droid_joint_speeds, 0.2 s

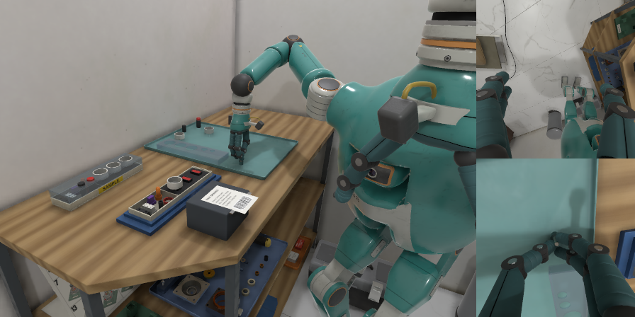R joints 105 140 -90 142 103 -67 -4, 268 -416 36, 4 7 -100, 89 45 7, 0, tips 0 -8 145, 12 8 147, -12 5 146. L joints 156 75 -102 83 -59 103 -51, 522 263 288, 0 0 -100, 0 -100 0, 126, tips 0 75 145, 12 -74 147, -12 -74 147. Torso joints 355. Base. Camera 783 371 462, -49 -76 -42, -85 53 3

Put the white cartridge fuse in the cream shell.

[0.00, 0.00, 0.00, 0.00, 0.00, 0.00, 0.00, 1.00, 0.000, 0.008, 0.002, 0.000, -0.010, 0.003, 0.000, -0.008, 0.000, 0.00, 0.00, 0.00, 0.00, 0.00, 0.00, 0.00, 0.00, 0.000, 0.000, 0.000, 0.000, 0.000, 0.000, 0.000, 0.000, 0.000, 0.000, 0.000, 0.000, 0.00]
